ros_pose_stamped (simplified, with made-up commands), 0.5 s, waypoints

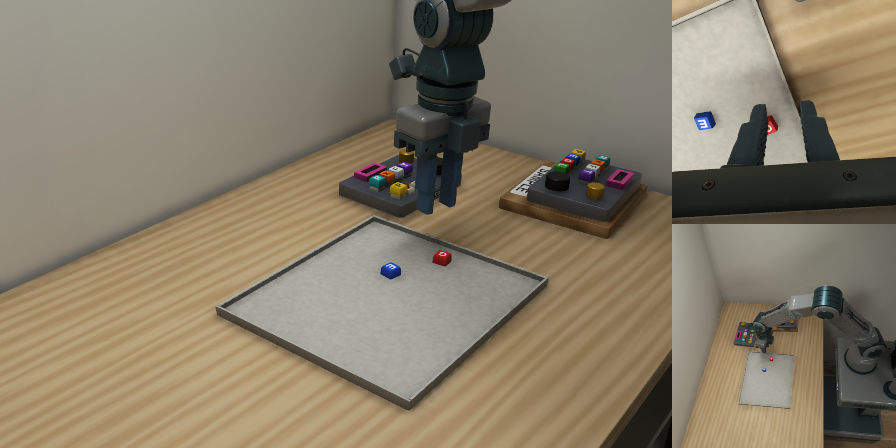R 545 -27 886, 0 0 -100, -26 -97 0, 27. Base. Camera 81 780 1318, 54 -71 -45, -79 -62 2
pose: {position: {x: 0.5446, y: -0.0266, z: 0.8863}, orientation: {x: -0.991, y: 0.131, z: -0.001, w: 0.002}}
gripper: {position: 0.0270}
base: {forward: 0.0000, left: 0.0000, turn_left: 0.000}

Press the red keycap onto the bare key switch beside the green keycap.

pose: {position: {x: 0.5147, y: 0.0031, z: 0.8774}, orientation: {x: -0.999, y: -0.038, z: -0.001, w: 0.002}}
